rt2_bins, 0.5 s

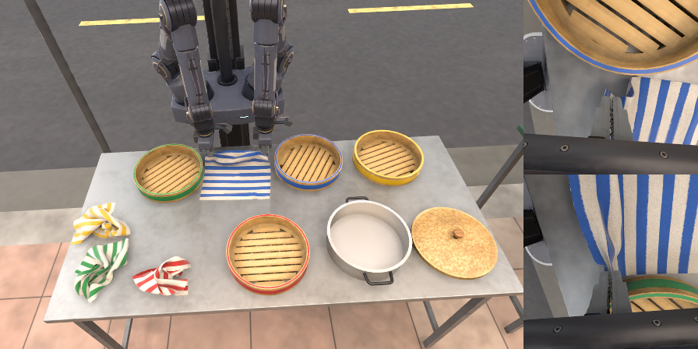R 313 -82 817, -7 1 -100, 99 -9 -7, 3. L 326 135 825, -6 1 -100, 99 -8 -6, 2. Base. Camera 1286 64 1796, -65 4 -76, 8 100 -2

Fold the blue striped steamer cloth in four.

0 162 125 132 130 153 129 246 166 125 132 130 153 130 250 128 128 128
